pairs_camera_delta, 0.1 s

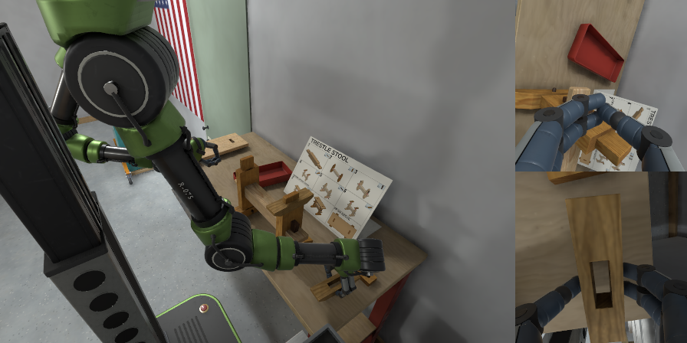R 245 352 824, 2 82 58, 45 51 -74, 38, tips 0 -27 144, 12 28 146, -12 28 147. L -165 -55 1058, 55 23 80, 43 -90 -3, 0, tips 0 4 144, 12 -4 146, -12 -4 146. Base. Camera 833, -2 -82 -57

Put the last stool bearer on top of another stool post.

R: position x=+17 y=-67 z=+21 rotation rx=+2.5 ry=-3.0 rz=-2.2 grip=-15 thumb thumb_x=+0 thumb_y=+27 thumb_z=-10 index index_x=+0 index_y=-24 index_z=-8 middle middle_x=+0 middle_y=-24 middle_z=-8 | L: position x=+0 y=+0 z=+0 rotation rx=+0.0 ry=-0.1 rz=+0.0 thumb thumb_x=+0 thumb_y=+0 thumb_z=-1 index index_x=+0 index_y=+1 index_z=+0 middle middle_x=+0 middle_y=+2 middle_z=-1
